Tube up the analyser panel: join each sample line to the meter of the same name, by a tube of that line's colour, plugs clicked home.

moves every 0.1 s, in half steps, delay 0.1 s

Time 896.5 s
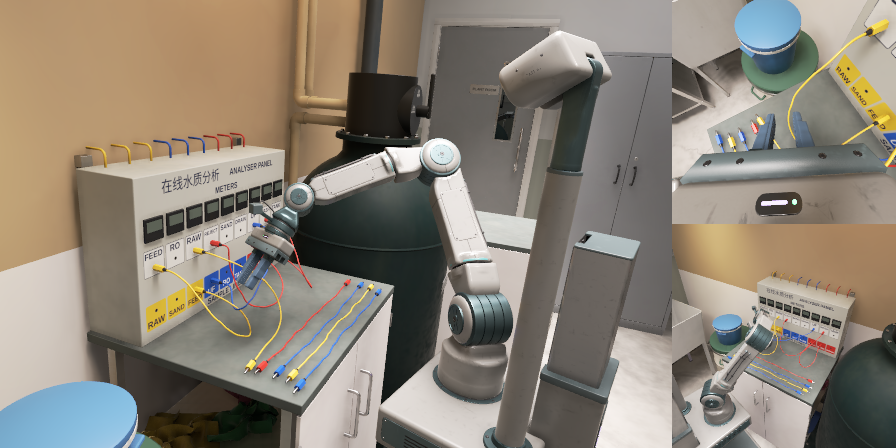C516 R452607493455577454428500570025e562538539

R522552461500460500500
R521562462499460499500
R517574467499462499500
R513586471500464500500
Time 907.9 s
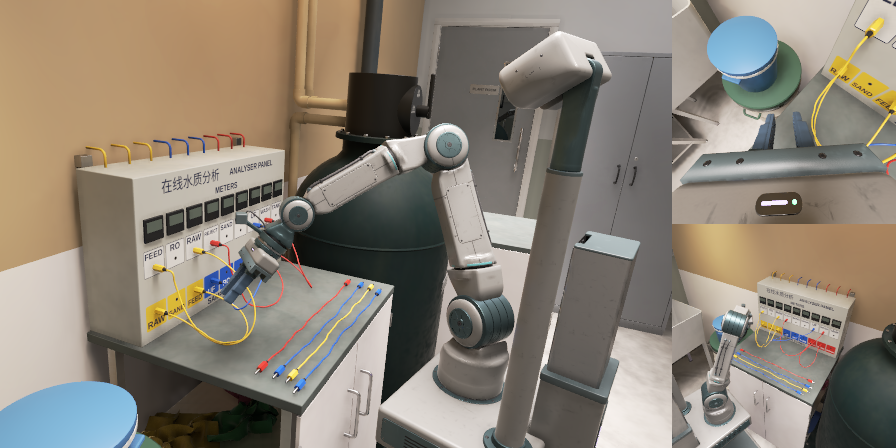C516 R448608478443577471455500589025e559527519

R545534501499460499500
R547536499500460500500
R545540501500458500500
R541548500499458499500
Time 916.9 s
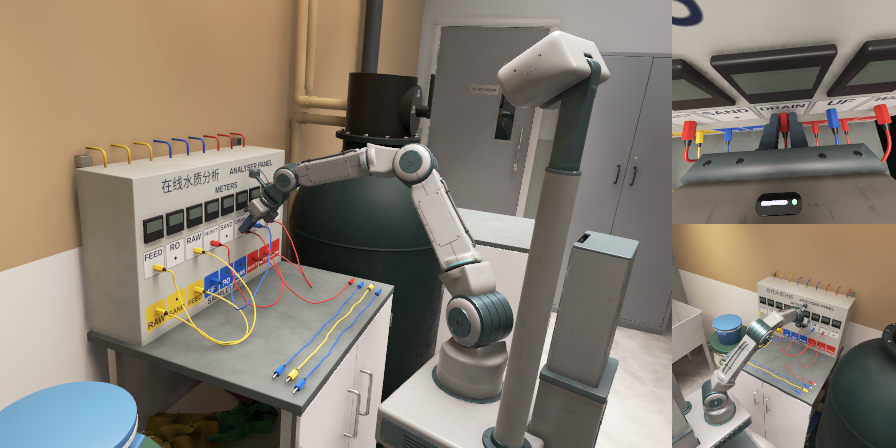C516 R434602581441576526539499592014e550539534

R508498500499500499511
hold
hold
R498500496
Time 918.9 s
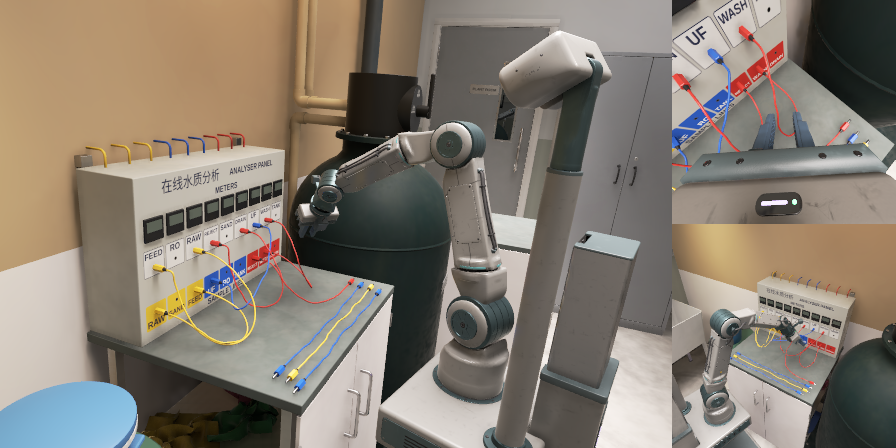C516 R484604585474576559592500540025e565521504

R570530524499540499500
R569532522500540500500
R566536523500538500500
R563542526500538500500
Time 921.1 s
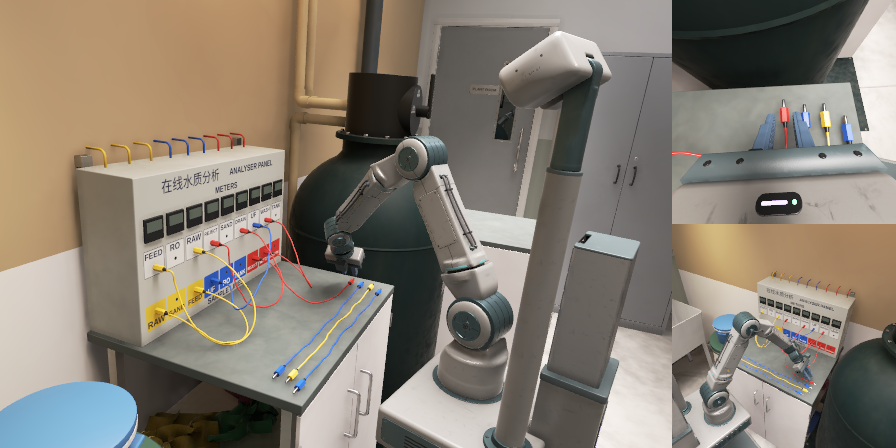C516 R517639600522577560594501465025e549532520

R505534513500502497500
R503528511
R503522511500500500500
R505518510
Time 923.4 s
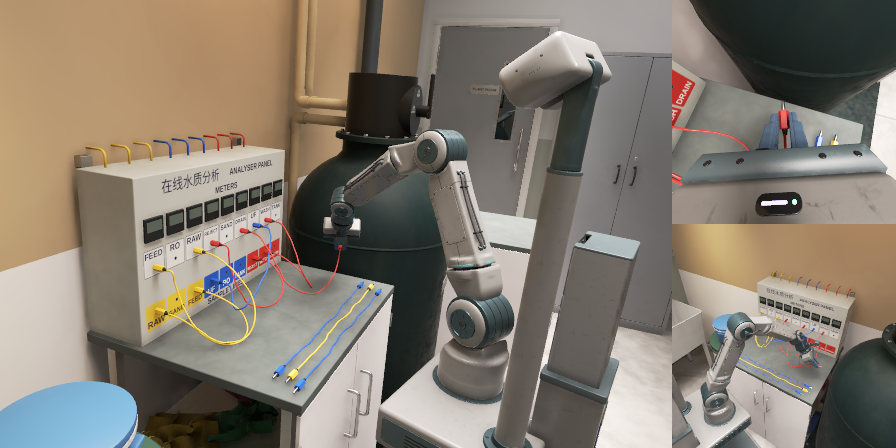C516 R505616609497580560600500506014e562526518

R457448517497458500500e532500518
R458452519500460500500e528502520
R456456519500460500500
R456460519500460500500
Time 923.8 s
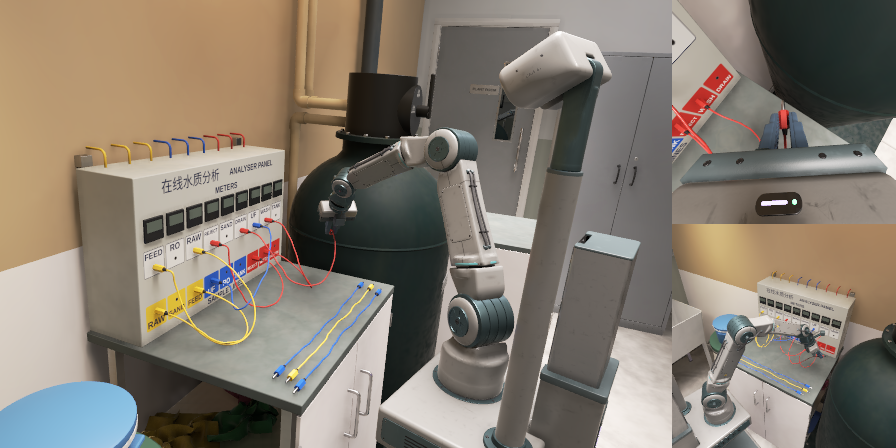C516 R496605613480581556594499534014e567527523

R457466517501458501500
R457470517503458503500
R457474517503460503500
R457478517503460503500
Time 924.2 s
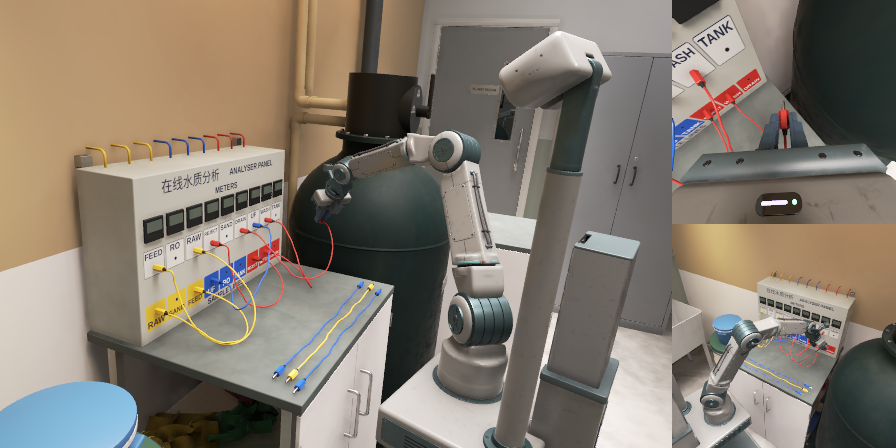C516 R487598617464580548580500560014e571530531

R456486519503460503500
R456496519504460504500
R451522521503460506500
R449548521502462504500
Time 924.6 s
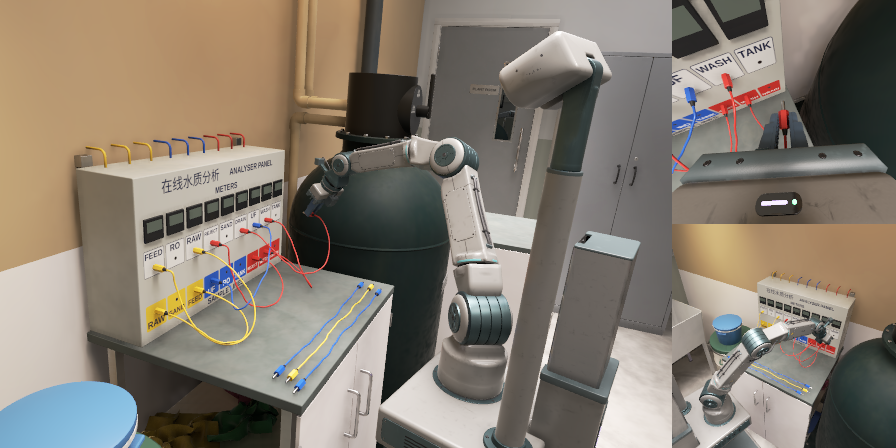C516 R478596621450578538560500580014e574538543

R453578519501472501500
R460598515501480501500
R465604511501486501500
R469600513500490500500
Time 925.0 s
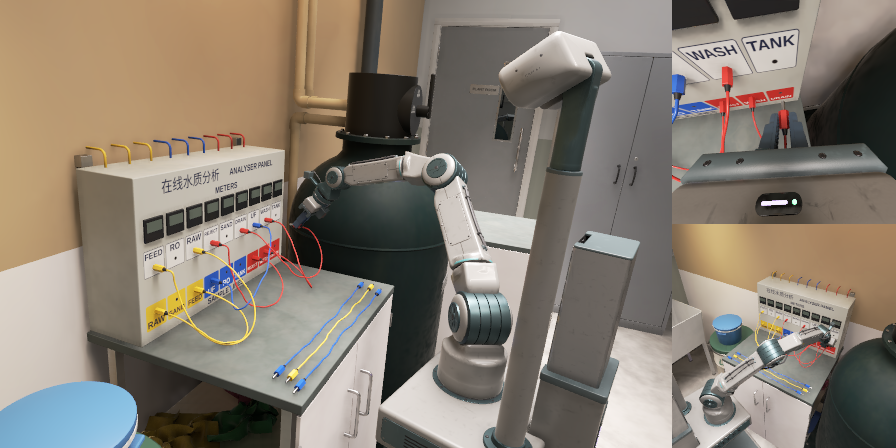C516 R469613624443577528543500590014e570551556

R475580510500492500500e485550537
R483556506e491538527
R493530505
R497514500500498500500
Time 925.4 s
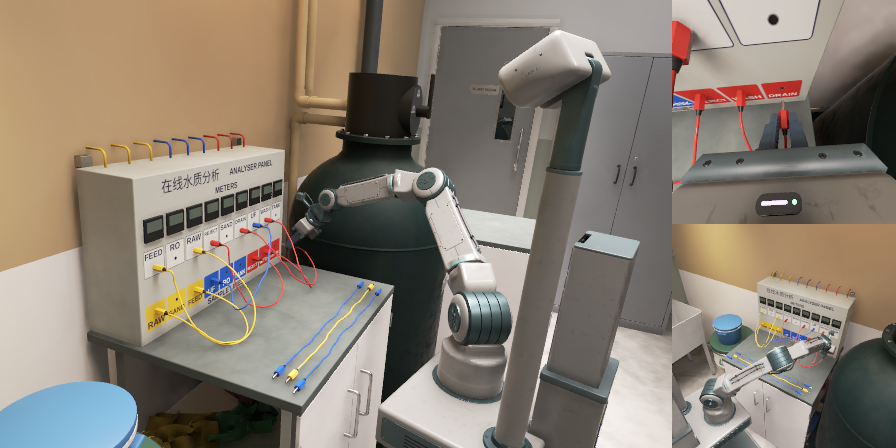C516 R464628626441577525539500592014e568559561

R499504499
hold
hold
hold
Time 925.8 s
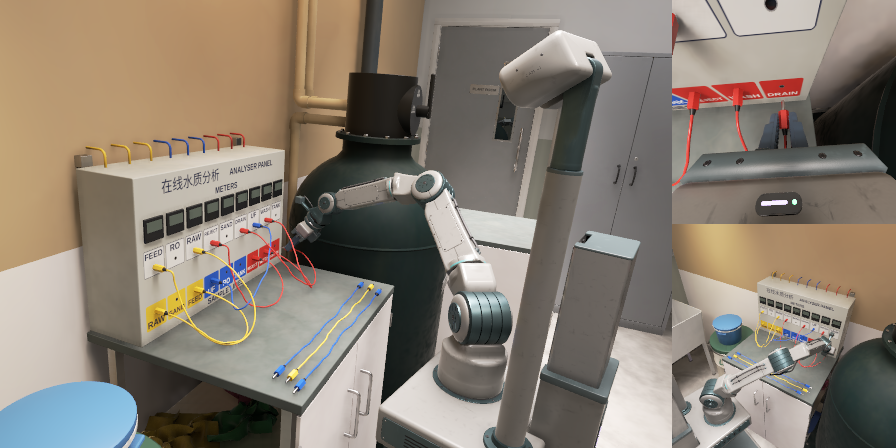C516 R464630626441577525538500592014e568560562

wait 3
R485500508501500501500
R469500513502498504500
R465500514
R468498514
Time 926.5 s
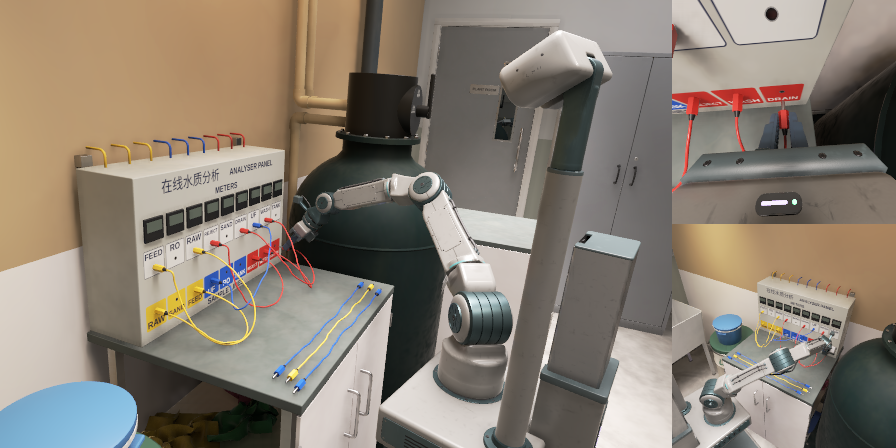C516 R461630628440576525538500593014e566562563

R469496510501500501500
R466498507502500504500
R457496509
R451494509503500508500
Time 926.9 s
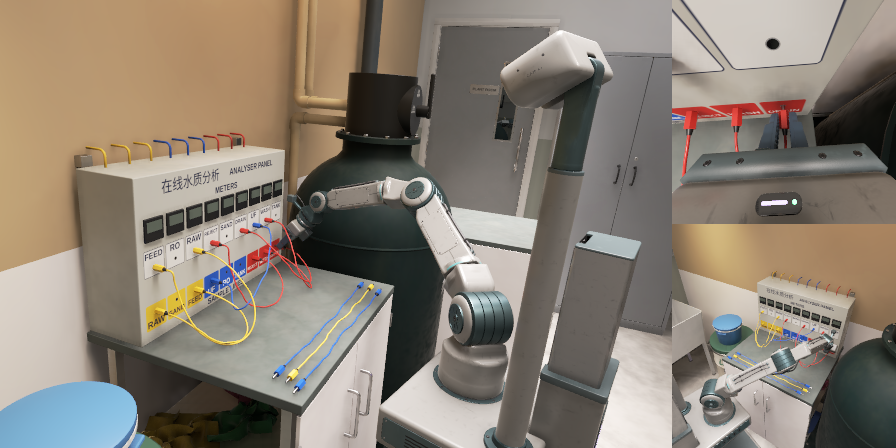C516 R456630630440576524538500593014e560567564

R444494508
R445494507505498513500
R451494504
R455494502
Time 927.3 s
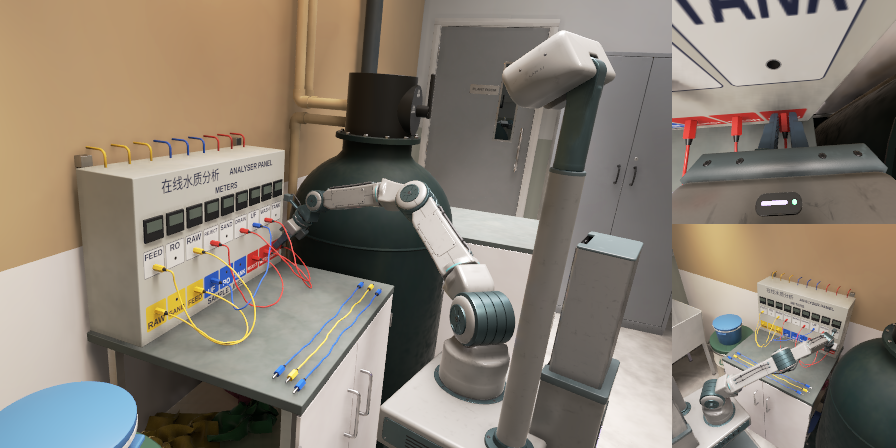C516 R454629631440576524538501592014e557568564

R469496501505498507500
R484498499503498506500
R497498497503498503500
R506500497501498501500
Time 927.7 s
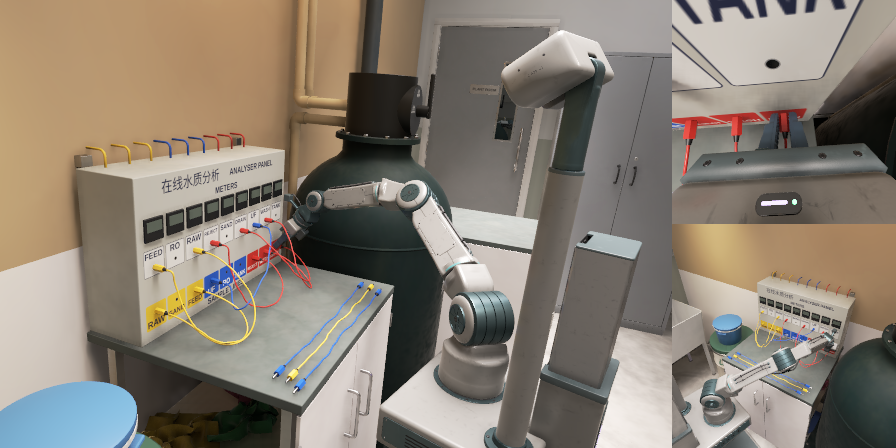C516 R454629631440576525538500592014e558567564

R506500497
R506500497500498500500
R507500498
R507500498500500500500
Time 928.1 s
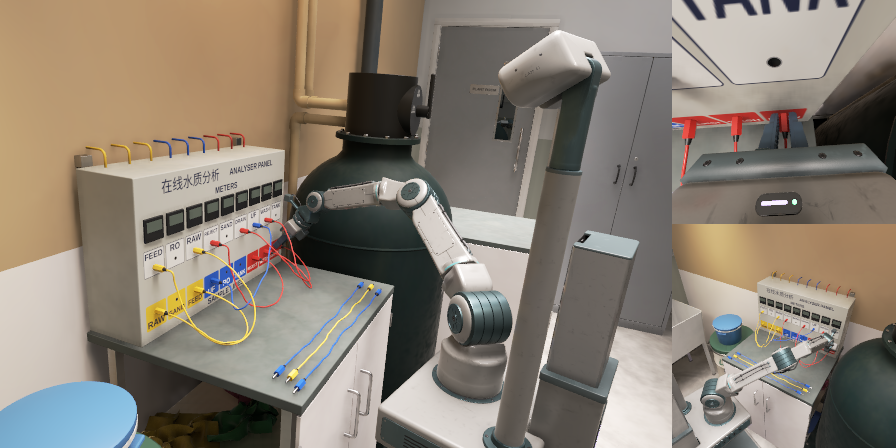C516 R454629631440576525538499592014e559566564

hold
R508500500
R508500500499500499511
hold
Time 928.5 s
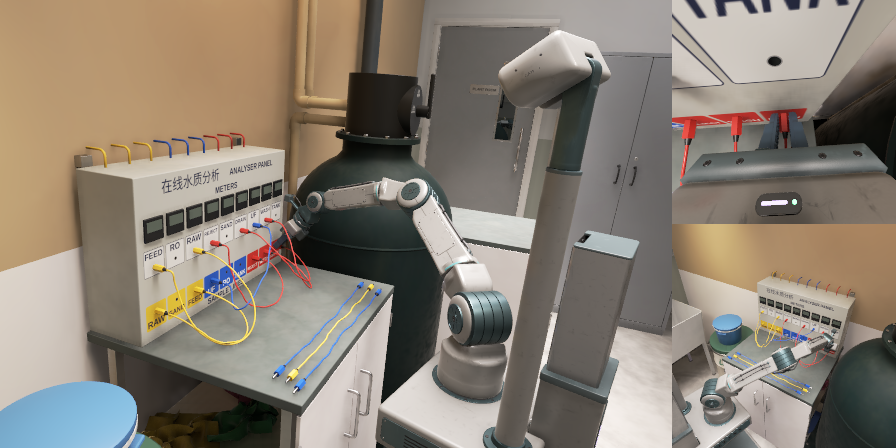C516 R454629631439575526538499592014e559566564

hold
R501498499
R500498494
R509482490500498500500
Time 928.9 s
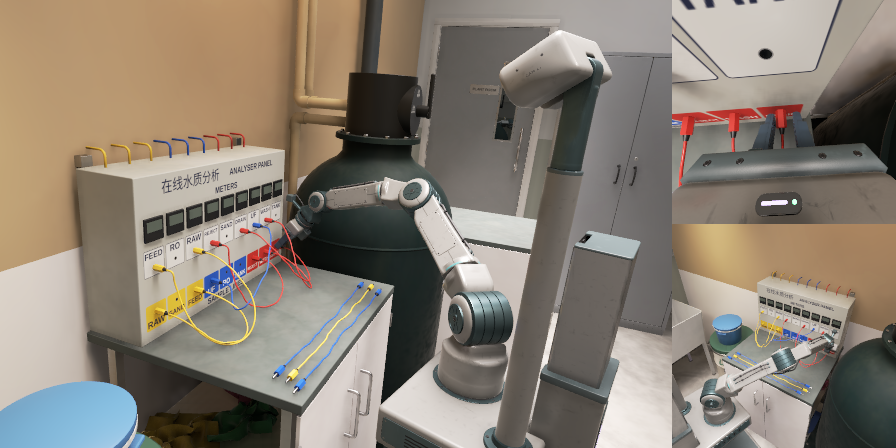C516 R455629631440576525538500592025e560566563

R526464486
R546442480500494500500
R558426475499490499500
R565418470499486499500
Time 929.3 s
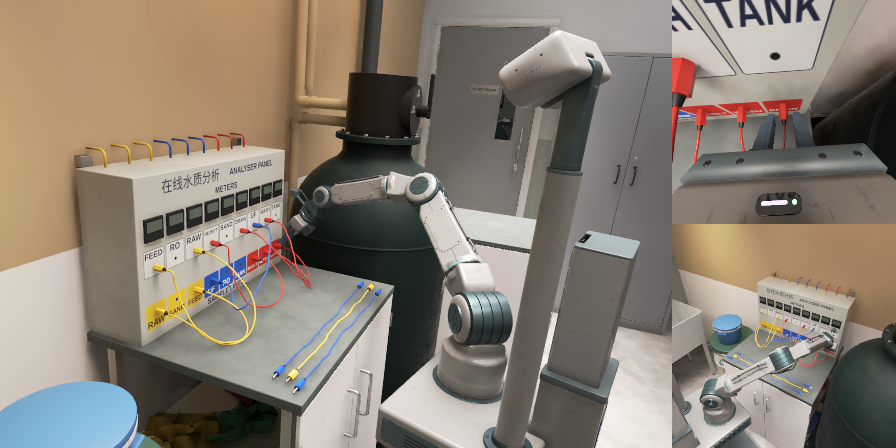C516 R462621627439576524536500593025e569558561

R565418467499484499500
R563422455499480499500e574464478
R560430438499474499500
R546452414500470500500
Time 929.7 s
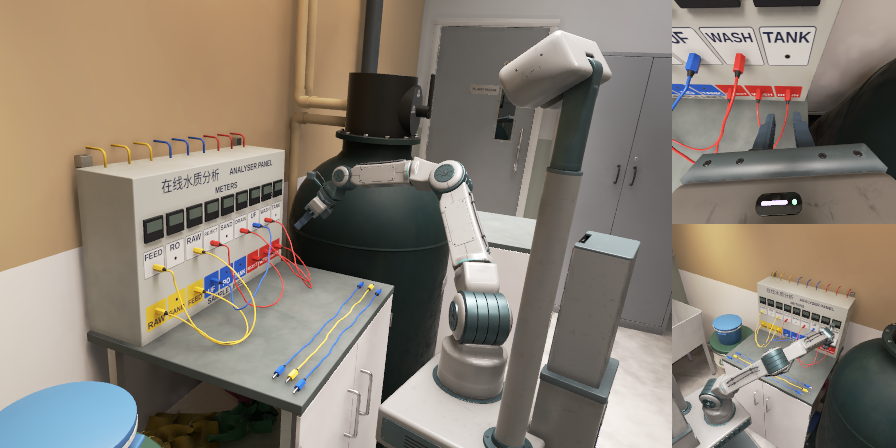C516 R475604619437576516524500597025e584549556

R529476397500468500500
R515498386499468499500
R506512384499468499500
R499518383499468499500
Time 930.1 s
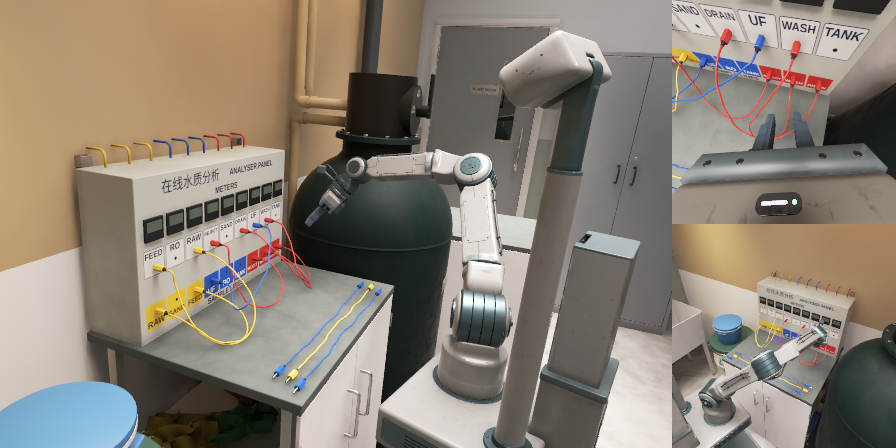C516 R481599601436576504505499600025e592545551

R499520383497468500500
R499520383497468500500
R501518384500468500500e521504500
R501518384500468500500e517506502
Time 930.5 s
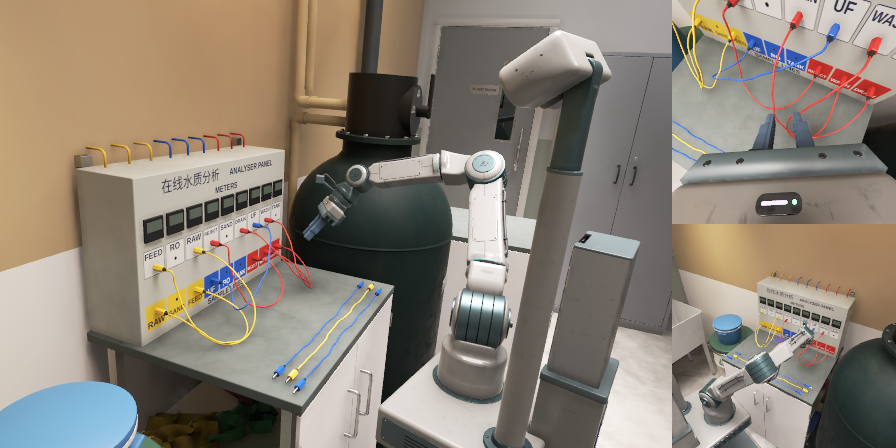C516 R481603574437576487479500598025e599543548

R501520384499468499500
R501520384499468499500
R501518384500468500500
R501516387499468501500
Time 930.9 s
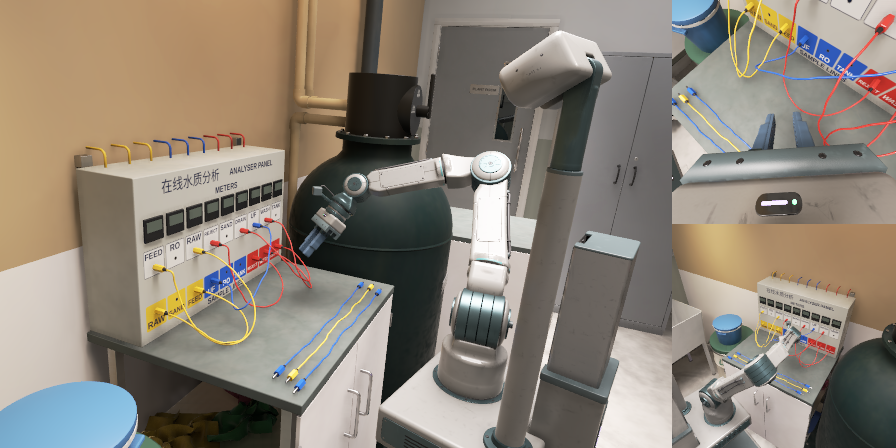C516 R481607550442577473458499591025e600543548

R501518387497468500500
R499518385499470499500
R502518385500470500500
R502520385500468500500
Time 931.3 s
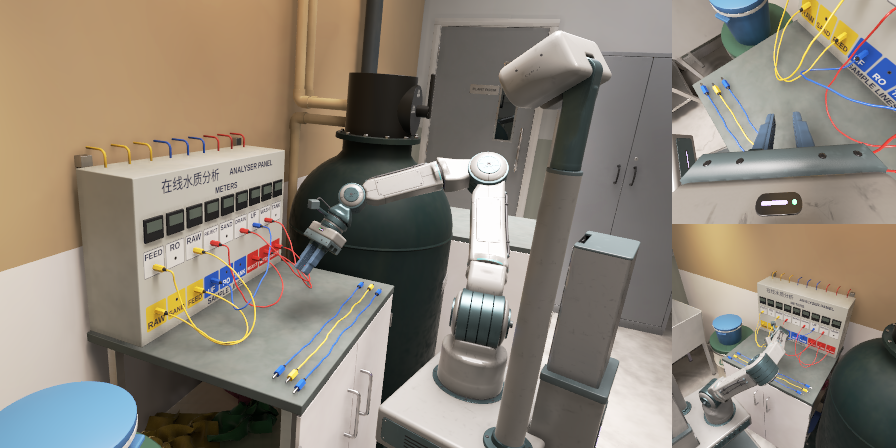C516 R481611526449577461439500579025e596543549

R501524390500468500500
R495532393499470499500
R494540394500470500500
R490550401500470500500
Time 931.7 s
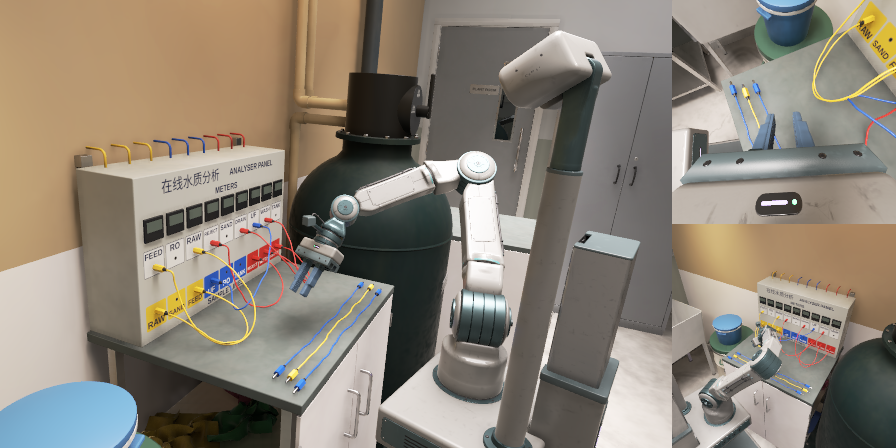C516 R481617502459577451423500564025e585545551

R487556407500470500500
R485564416500474500500
R483566427499476501500
R485556445499482501500
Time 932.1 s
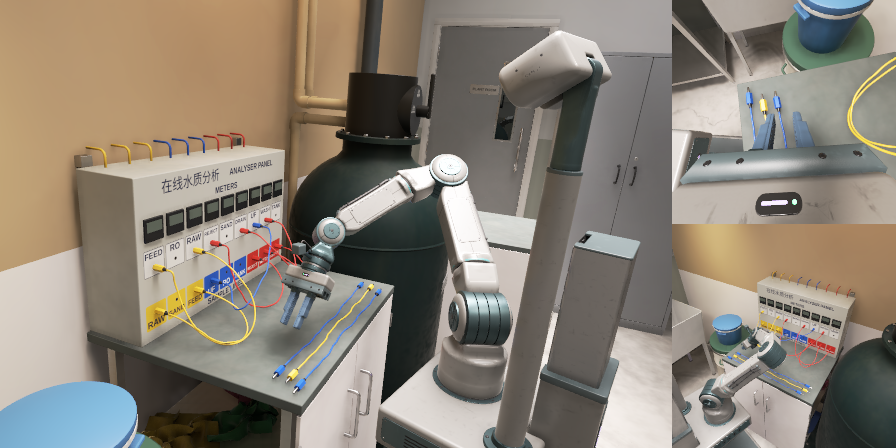C516 R479628485469577444412500548025e571548553

R489542465500488500500
R495524482500494500500
R498512493
R499504499
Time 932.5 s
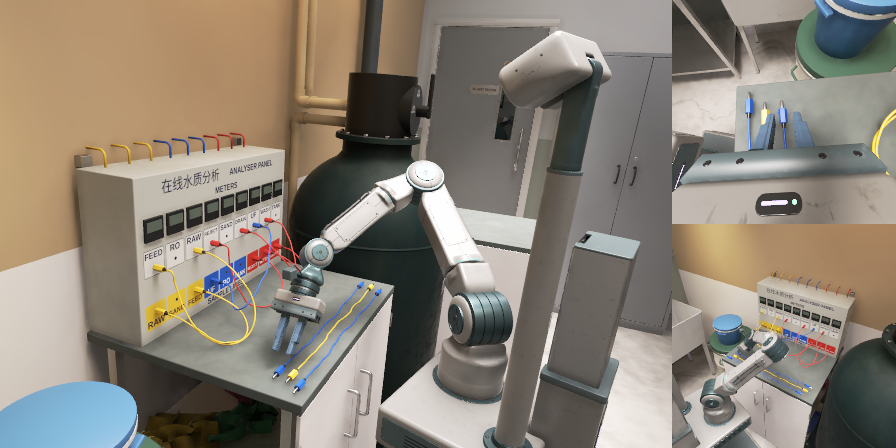C516 R476638476475576441408500539025e558553554

hold
hold
hold
R501500501500498500500
R500500500
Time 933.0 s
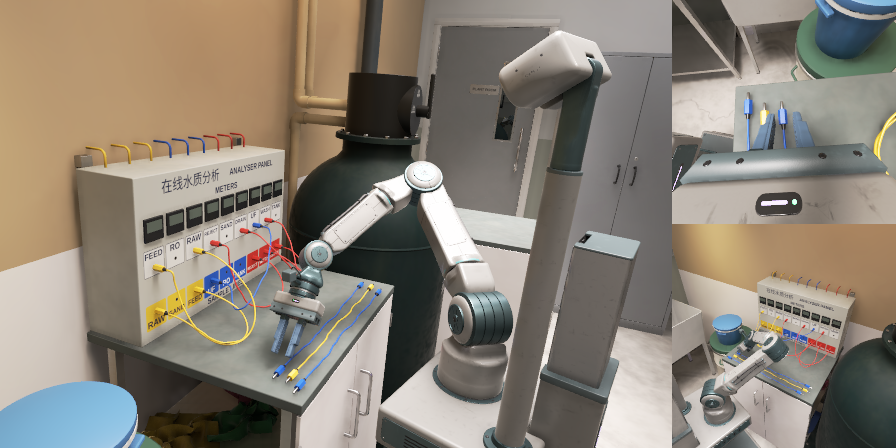C516 R476638476474576441408500539025e558553554

hold
hold
hold
R500514497
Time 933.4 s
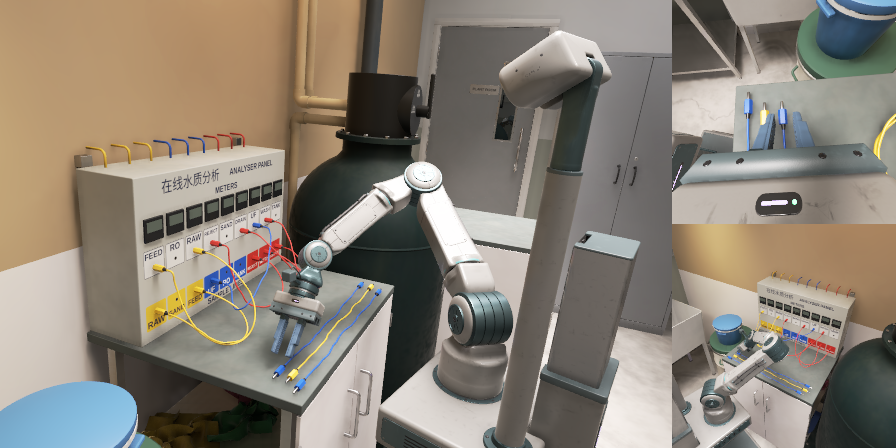C516 R476638476475576441408500538025e558554554

R500528494
R498532490
R498526490
R498522490501498499500
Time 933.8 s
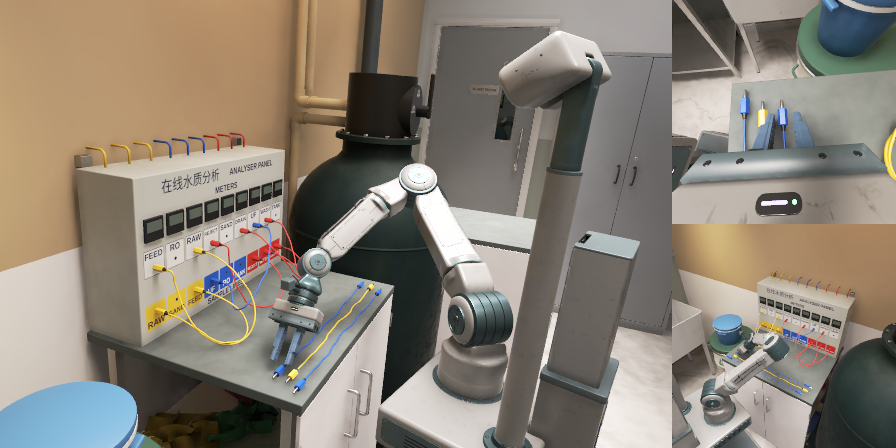C516 R476644474475576441408500538025e554555554

R497518492
R497510494500500500500
hold
hold
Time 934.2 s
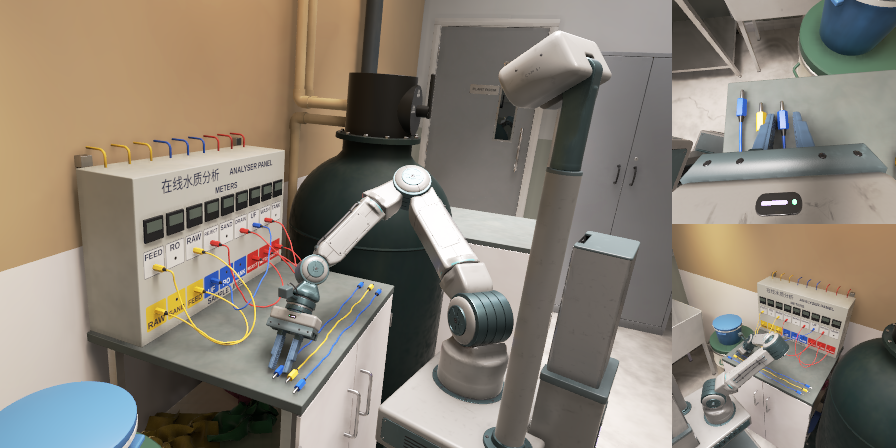C516 R475646473476577441407500538025e551556553

R500500500500500500475
hold
hold
hold
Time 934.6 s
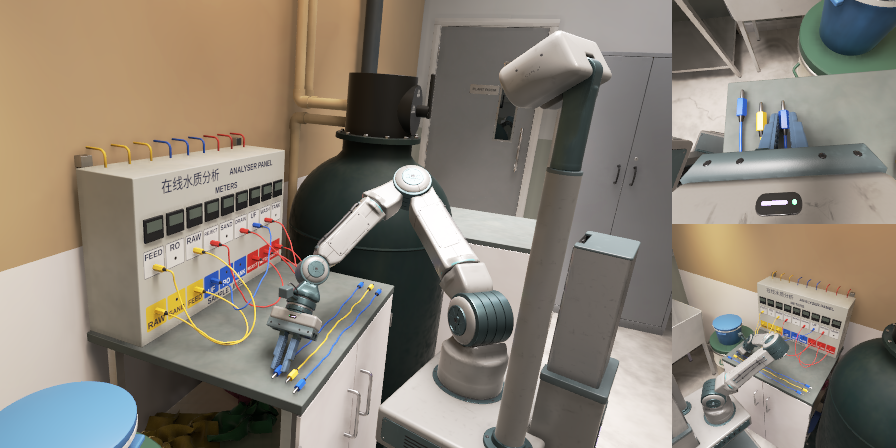C516 R475646473476577441407500538014e551556553

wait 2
R499478501500502500500
R498454509500504500500
R493432526501514499500
R484422545504526498500
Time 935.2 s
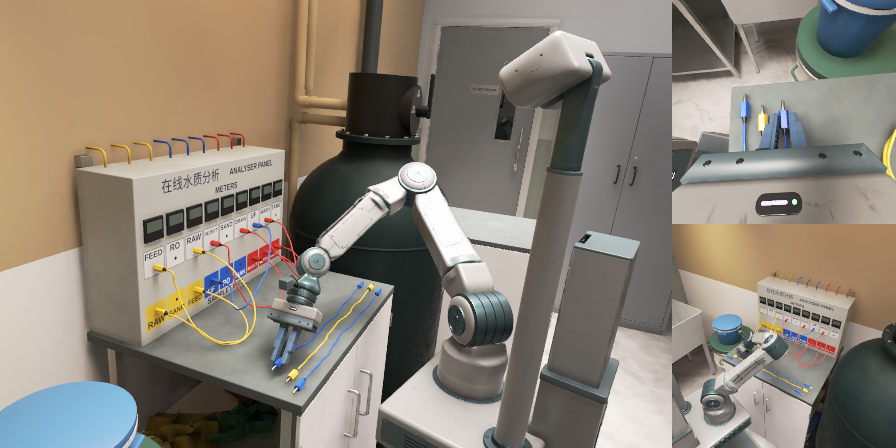C516 R474638475473577442409500542014e557552552

R479422559506534497500
R477426566506536497500
R475430572504538498500
R476434573504540498500
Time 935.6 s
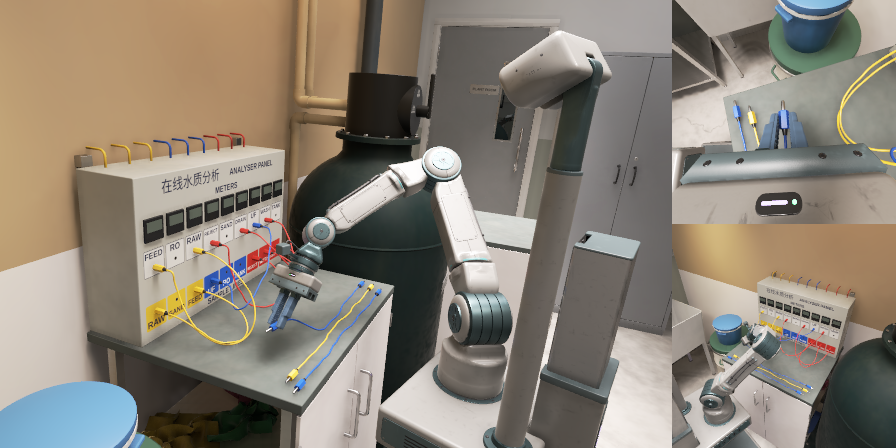C516 R470622489461580453423500564014e569540544

R476438573504540498500
R476442576506538500500
R477446579506538500500
R475450580506540503500
